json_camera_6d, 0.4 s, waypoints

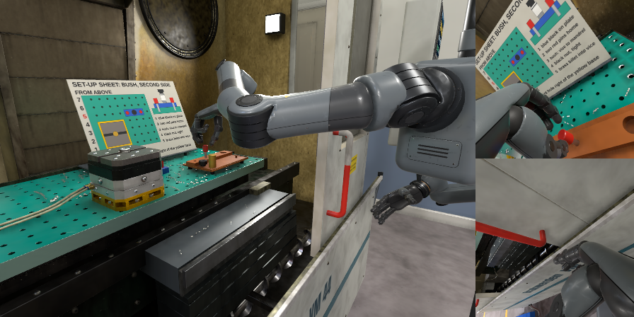R 499 157 893, -57 28 -78, -65 43 63, 96, tips 17 -13 122, 29 106 123, 6 107 125, -18 107 121. L -108 -62 948, -16 97 18, 94 21 -28, 26, tips 17 -25 123, 25 -68 125, 6 -68 125, -13 -40 67. Base. Camera 1216, -1 -97 -25
{"right": {"position": [0.499, 0.157, 0.893], "rotation": [-0.507, -0.860, 0.057, -0.651, 0.425, 0.629], "gripper": 0.096, "thumb": [0.017, -0.013, 0.122], "index": [0.029, 0.106, 0.123], "middle": [0.006, 0.107, 0.125], "ring": [-0.018, 0.107, 0.121]}, "left": {"position": [-0.108, -0.062, 0.948], "rotation": [0.312, -0.121, 0.942, 0.936, 0.211, -0.283], "gripper": 0.026, "thumb": [0.017, -0.025, 0.123], "index": [0.025, -0.068, 0.125], "middle": [0.006, -0.068, 0.125], "ring": [-0.013, -0.040, 0.067]}, "base": [0.000, 0.000, 0.000]}

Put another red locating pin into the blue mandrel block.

{"right": {"position": [0.499, 0.157, 0.893], "rotation": [-0.506, -0.861, 0.055, -0.652, 0.423, 0.630], "gripper": 0.096, "thumb": [0.017, -0.013, 0.122], "index": [0.029, 0.106, 0.124], "middle": [0.006, 0.107, 0.125], "ring": [-0.018, 0.107, 0.121]}, "left": {"position": [-0.109, -0.042, 0.952], "rotation": [0.325, -0.118, 0.938, 0.932, 0.210, -0.297], "gripper": 0.026, "thumb": [0.017, -0.025, 0.123], "index": [0.025, -0.068, 0.125], "middle": [0.006, -0.068, 0.125], "ring": [-0.013, -0.040, 0.066]}, "base": [0.000, 0.000, 0.000]}
